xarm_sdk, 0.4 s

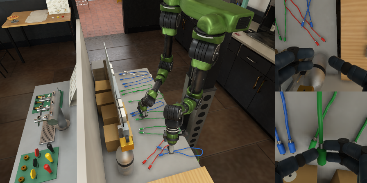R 330 -57 66, 10 3 -99, -30 95 0, 7, tips 0 -12 126, 12 11 129, -12 13 130. L 308 423 351, 0 -18 -98, 20 96 -18, 23, tips 0 20 129, 12 -19 131, -12 -19 130. Base. Camera 590 912 1229, -17 -73 -66, -97 25 -2
right.set_servo_cartesian([329.7, -56.8, 66.1, 179.8, 6.0, -162.6])
right.set_gripper_position(49)
right.move_thumb(0.0, -12.3, 126.0)
right.move_index(11.5, 11.3, 129.3)
right.move_middle(-11.5, 13.0, 130.3)
left.set_servo_cartesian([308.3, 423.4, 350.7, -169.9, 1.9, 168.6])
left.set_gripper_position(153)
left.move_thumb(0.0, 20.5, 129.5)
left.move_index(11.5, -19.2, 130.6)
left.move_middle(-11.5, -19.5, 130.4)
base.move(0.0, 0.0, 0.0)

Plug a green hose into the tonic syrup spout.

right.set_servo_cartesian([323.7, -148.2, 75.6, 179.9, 5.1, -168.6])
right.set_gripper_position(0)
right.move_thumb(0.0, 2.6, 115.7)
right.move_index(11.5, -1.7, 122.0)
right.move_middle(-11.5, -2.0, 121.6)
left.set_servo_cartesian([308.7, 423.3, 350.6, -169.9, 1.9, 168.6])
left.set_gripper_position(155)
left.move_thumb(0.0, 20.6, 129.6)
left.move_index(11.5, -19.5, 130.1)
left.move_middle(-11.5, -19.6, 130.3)
